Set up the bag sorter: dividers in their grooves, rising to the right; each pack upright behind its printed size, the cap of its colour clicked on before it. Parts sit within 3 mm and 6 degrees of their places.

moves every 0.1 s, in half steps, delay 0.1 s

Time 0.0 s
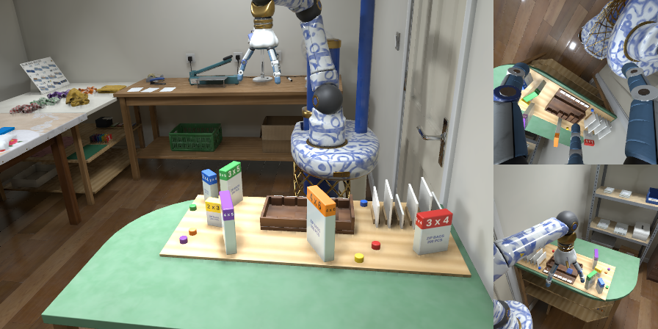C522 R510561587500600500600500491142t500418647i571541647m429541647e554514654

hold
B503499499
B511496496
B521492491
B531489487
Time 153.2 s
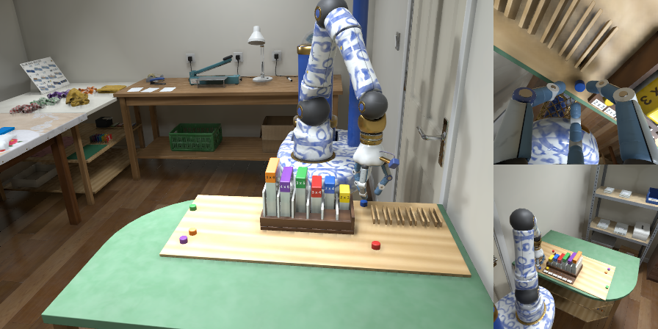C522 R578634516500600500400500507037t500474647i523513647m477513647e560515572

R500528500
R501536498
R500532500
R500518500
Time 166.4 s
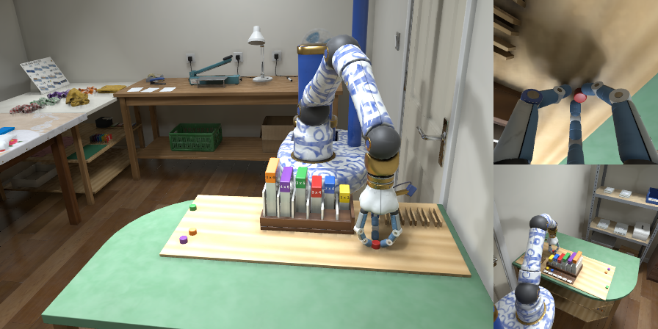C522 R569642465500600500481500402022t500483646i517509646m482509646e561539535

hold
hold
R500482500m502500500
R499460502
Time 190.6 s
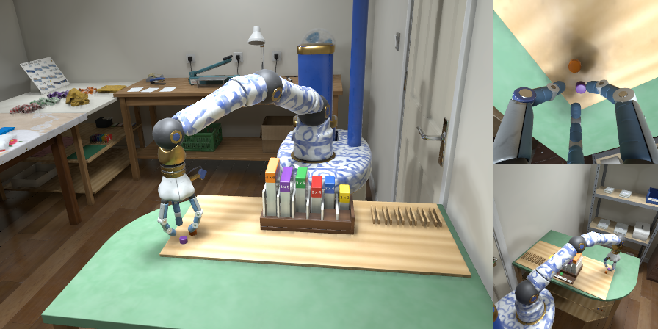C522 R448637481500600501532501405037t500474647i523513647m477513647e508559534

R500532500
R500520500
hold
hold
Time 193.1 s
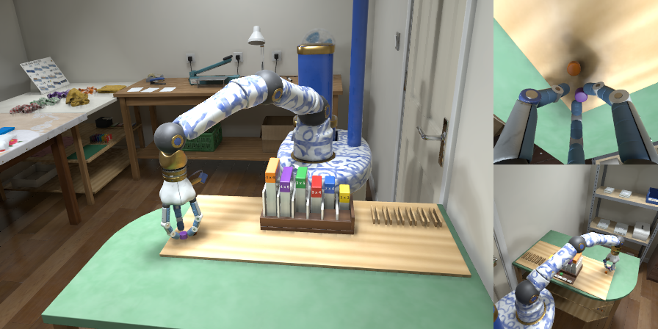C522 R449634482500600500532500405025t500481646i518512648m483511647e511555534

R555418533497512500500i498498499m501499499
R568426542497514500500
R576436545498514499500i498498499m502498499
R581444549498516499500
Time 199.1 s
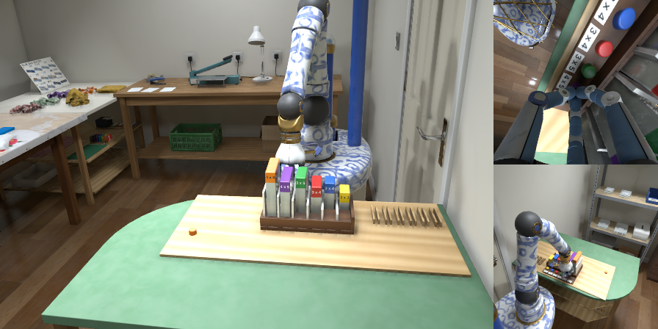C522 R523636524497599484481484403000t500492645i507504645m493504645e548511581

R500516500t500501500i499500500m501500500
R500520500t500499501i502502502m498502502
R500522500t500501500i500501501m500501501
R500524500t500504498i496499499m504498499
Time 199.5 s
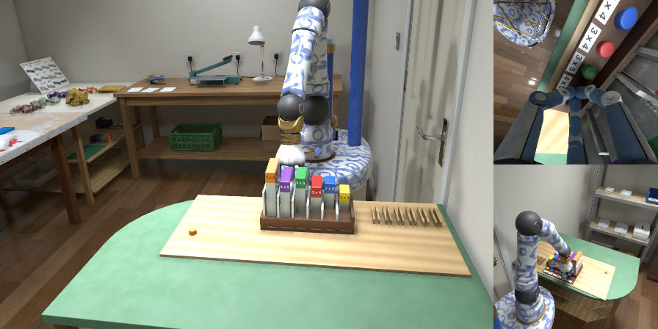C522 R523636524497599483481483403000t500491646i507503644m494503644e548512580

Rt500507496i492497497m507497497
Rt500507496i491496496m508496496
R502508501t500509495i489495495m510495495
R500492500i488495495
R500478500t500504497i494497497m506497497
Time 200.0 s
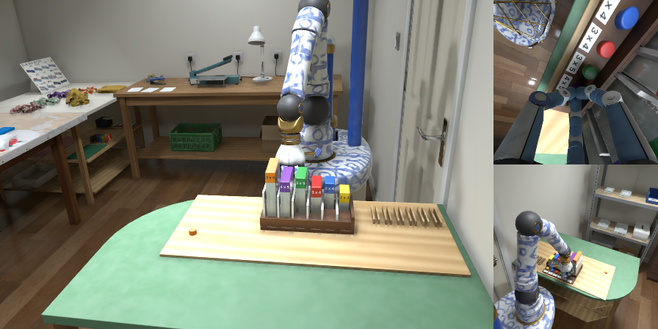C522 R523637524497599484481483403000t500493645i506503643m494503643e548512580

R500468500t500495501i503502501m496502501
R500476500t500489502i510506503m490506503
R500490500
hold
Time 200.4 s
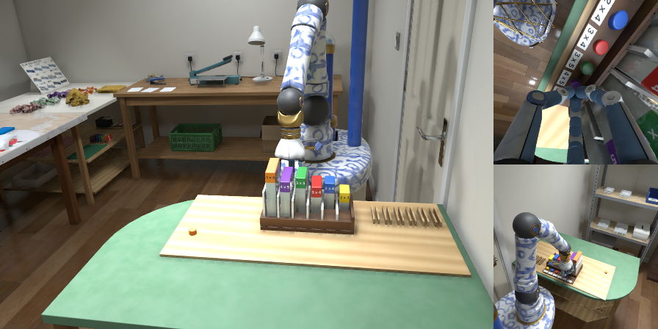C522 R523632524497599484481484403007t500487646i509505645m490505645e548511585

hold
R497480500t500498500i502502500m498502500
R493458502t500493500i507504500m493504500
R477438511t500492500i507504500m493504500
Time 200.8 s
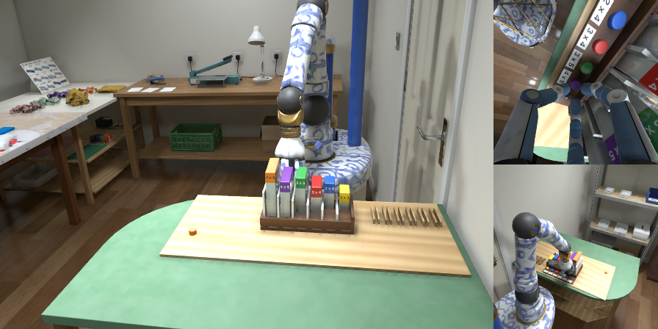C522 R523630524497599484481484403021t500481647i516509647m484509647e548511586

R456430520503500500500
R433436528t500498500
R415454532506500499500
R403474528506500499500
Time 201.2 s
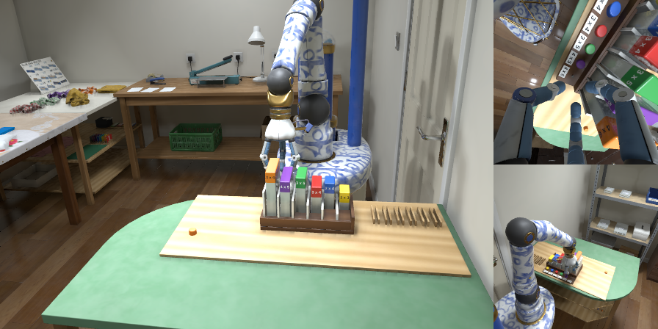C522 R512616529498599485481485403036t500473647i523513647m478513647e546510598

R396490520507500500500
R393504511507500500500
R392512498507500500500e487516392
R395520480507500500500e479528376
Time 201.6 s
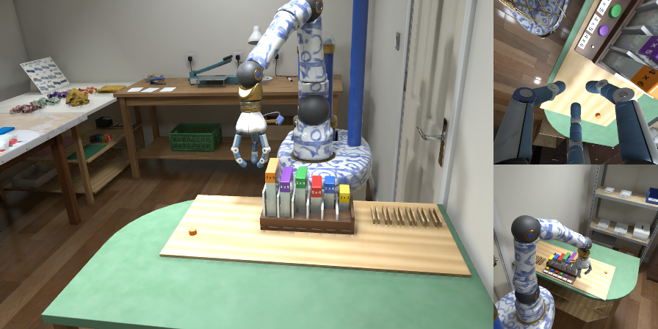C522 R491614533499599489481489402037t500473647i523513647m477513647e544511583

R402524465506500502500e468540375
R409526448506500502500
R418526433504500501500
R430528419504500501500
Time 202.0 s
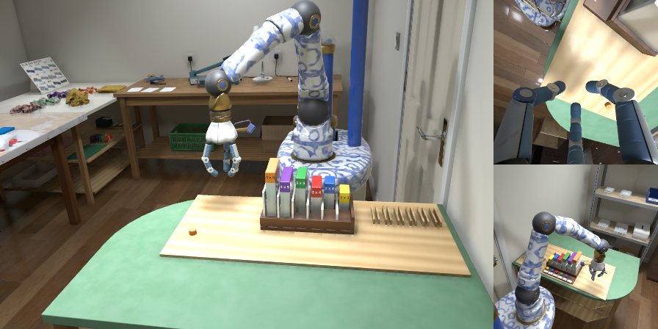C522 R471618524499600494481494402037t500474647i523513647m477513647e535521558

R441530412504500501500
R452532406504500501500
R462534403
R471538407502500501500
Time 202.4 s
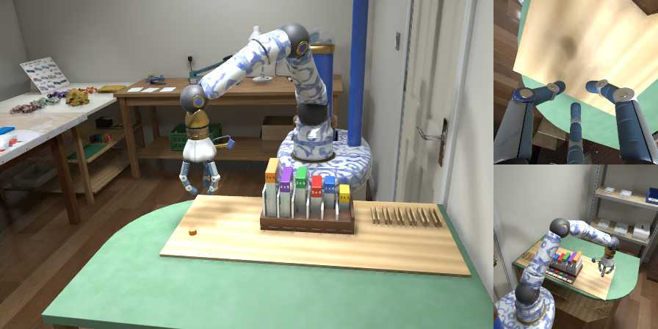C522 R459624506500600499481499402037t500474647i523513647m477513647e525536542

R477540419502502501500
R488540442
R495536466500500500500
R499522484
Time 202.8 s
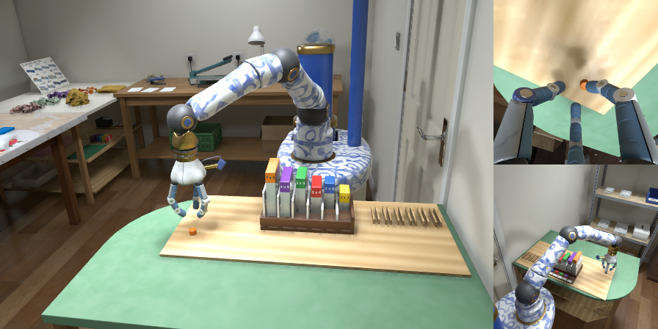C522 R454632492500600501481501402037t500474647i523513647m477513647e519548535

hold
hold
hold
hold
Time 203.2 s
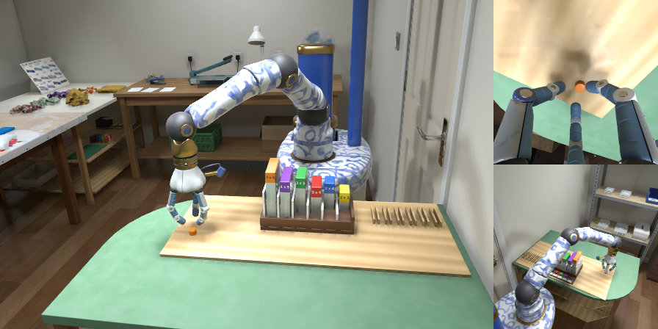C522 R454634491500600501481501402037t500474647i523513647m477513647e519548534

R500516500
R500530500
R500536500e500516490
R500530500e500514490
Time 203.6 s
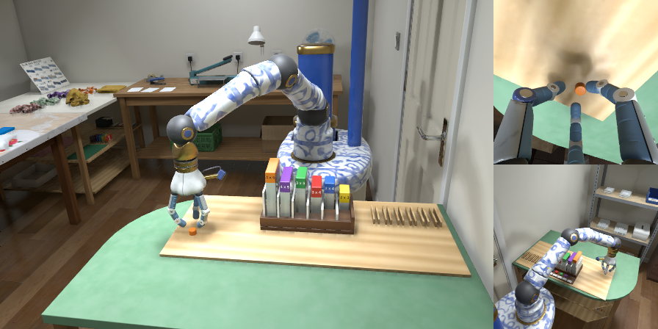C522 R454638491500600501481501402037t500474647i523513647m477513647e519550533

R500518500e499508494
Re498502499
hold
R500500500t500503500i497498500m503498500
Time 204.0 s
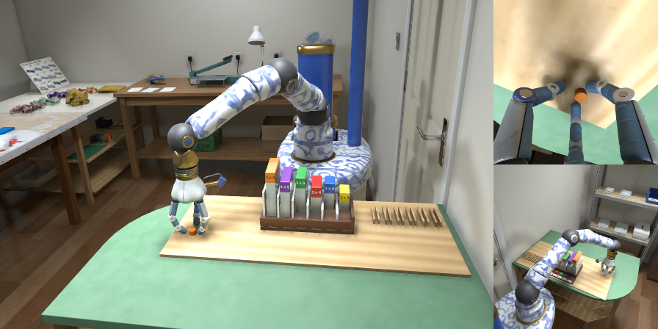C522 R454641491500600501481501402037t500474647i523513647m477513647e518551533

Rt500506500i495497500m505497500
hold
Rt500502499i497499499m503498499
Rt500506498i492496497m507496497
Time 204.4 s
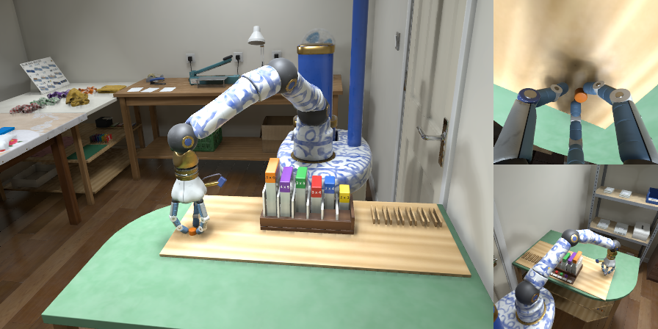C522 R454642491500600501481501402026t500479647i518510647m482510647e518552533

Rt500502499i497499499m502499499
Rt500505498i494496497m506497497
Rt500507497i489495495m511495495
Ri489495495
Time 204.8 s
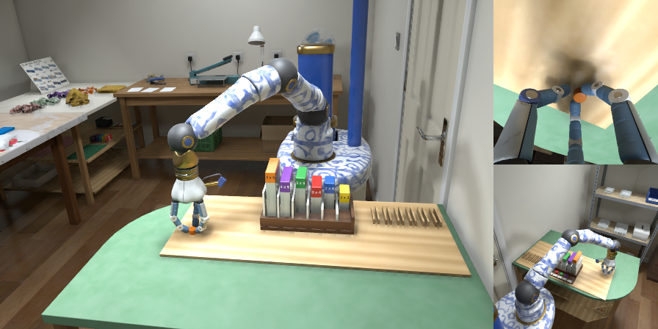C522 R454642491500600501481501402018t500485644i516507645m484507645e518551533

hold
R500500500498500499500t500493504i501504502m499504502
Rt500491504i501505502
Rm500505502
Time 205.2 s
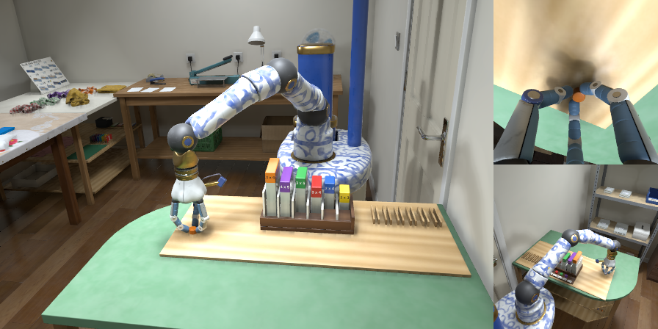C522 R454642491500600500481500402022t500482646i517509647m482509647e518551533

Rt500498501i500503501
hold
Rt500501500i499501500
Rm501500499
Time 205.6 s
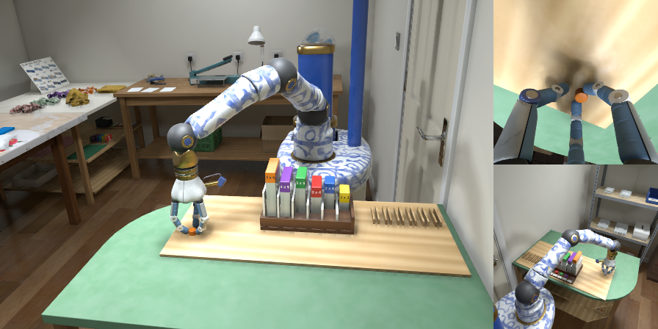C522 R454642491500600500481500402026t500480647i518512648m482512648e518551533

Ri499499499m502499499
hold
R502488501i499499499m502498499
R503468500i498499499
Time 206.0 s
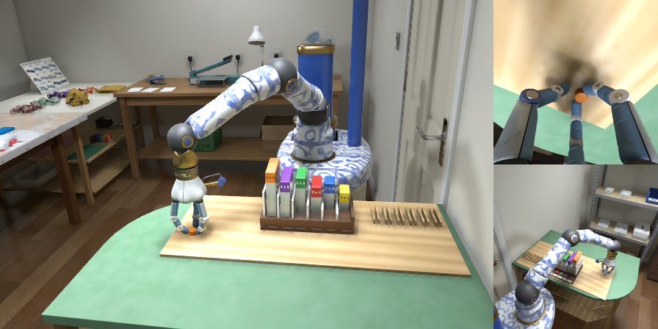C522 R454641491501600500481500402025t500480647i518511647m483511647e518551533

R508442503i498499499
R519416511i498499499
R536404522497500500500m502499499
R554404532i498499499e558426542
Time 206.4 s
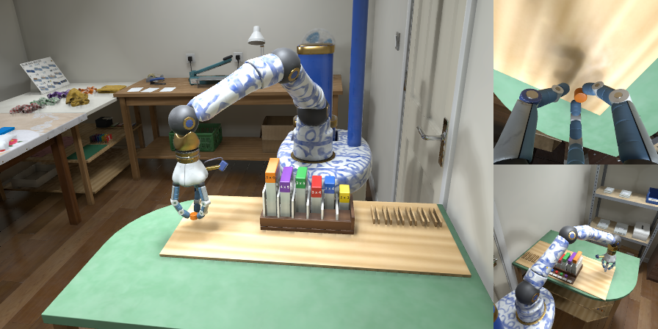C522 R458625493500600499481499402024t500480647i517510647m483510647e523541538

R567414541497500500500e565424550
R576424545497500500500e568424562
R582434550497500500500
R585442553497500500500
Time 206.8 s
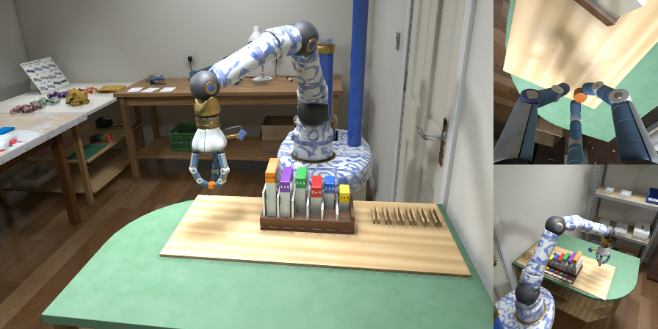C522 R473609502499600496481495402023t500480647i517510646m483509647e538525551

R587444554i497499500
R589446555498500499500
R590450556497500500500
R594458558497500500500m503500500
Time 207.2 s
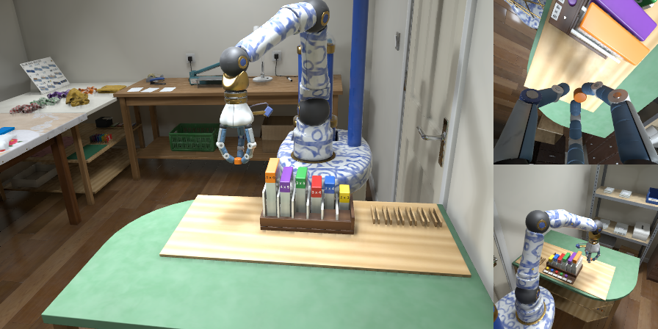C522 R492598513498600493481492402023t500480647i517509647m483509647e547513575

R592476557498500499500
R585502553498500499500i497500499
R573536543498500499500
R555572533498500499500m503500499
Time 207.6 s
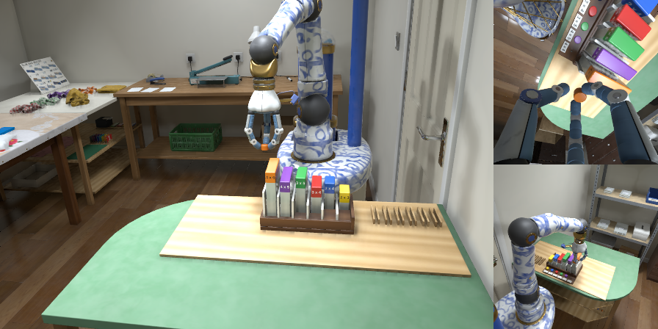C522 R509598524498599490481490402023t500480647i517509647m483510647e544510600

R535598520i498500498m503500498
R516610509
R506610502
R502604501i497500499
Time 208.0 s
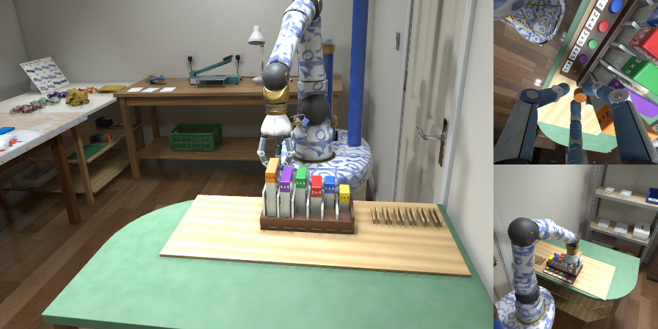C522 R514620527498599490481490402023t500480647i517510646m483510646e546510591

R499588502m503499499
R497566500
R500540500
R500518500
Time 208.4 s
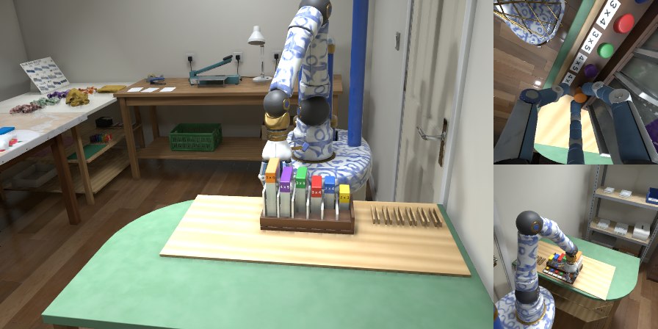C522 R514635527498600490481490402023t500480647i517510646m483509646e549512577

hold
hold
R500498500
Ri496499500
Rm503500500
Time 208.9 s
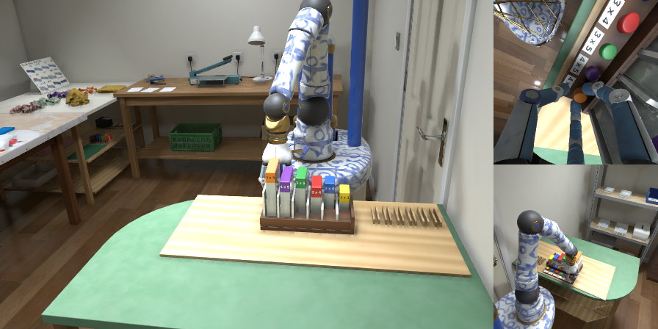C522 R514635527498599490481490402023t500480647i517510646m483509646e549513576

R498504499
R500508497
R500512497
R500510500
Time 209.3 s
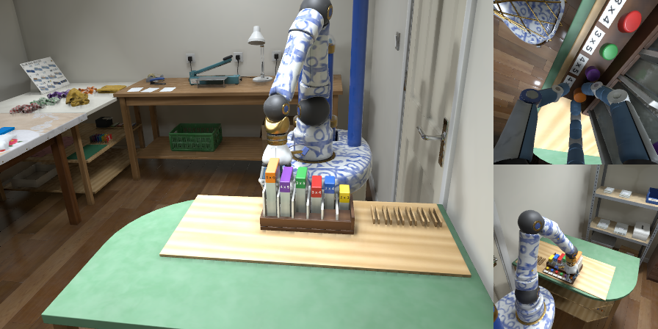C522 R514637527498599490481490402023t500480647i516509647m483510647e549513575

R500506500
Ri497500498m504499498
hold
hold
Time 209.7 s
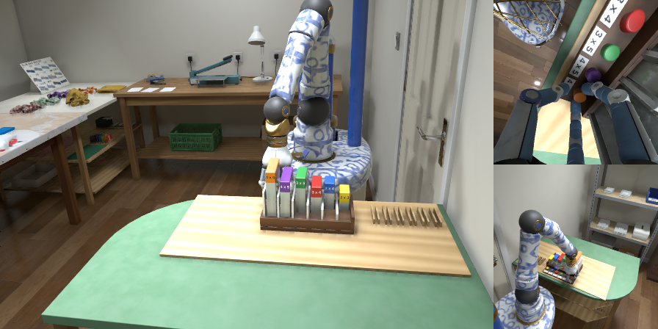C522 R514638527498599490481490402023t500480647i517510647m483509647e549513573

hold
R500502500
R500504500
R500504500
